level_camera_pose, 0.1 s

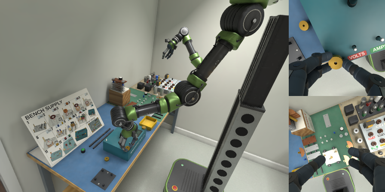R 210 313 1368, -32 93 20, 65 6 75, 42, tips 0 -30 145, 12 29 147, -12 29 146. L -31 658 647, -4 100 -2, 79 4 61, 16, tips 0 17 145, 12 -17 147, -12 -16 147. Base. Camera 1556, 4 46 89, 100 -9 0
R552578592468593520565506575042t500500500i500500500m500500500 L492665412496600498579504561016t500500500i500500500m500500500 B500500500

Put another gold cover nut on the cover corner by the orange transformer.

L493665411497600500600503500001t500491497i500511496m500508498
